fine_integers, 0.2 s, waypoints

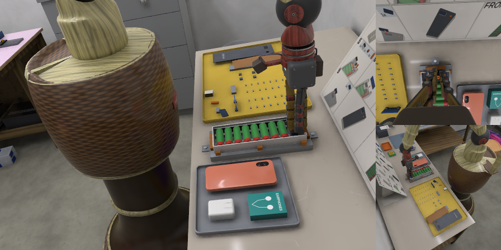R 527 -167 810, 0 0 -100, 8 -100 0, 6. Camera 435 -822 1314, -20 79 -58, 98 11 -19
52721,-16732,81049,-31387,-1194,50,630

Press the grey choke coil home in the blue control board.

52660,-16710,81072,-31390,-1195,37,0
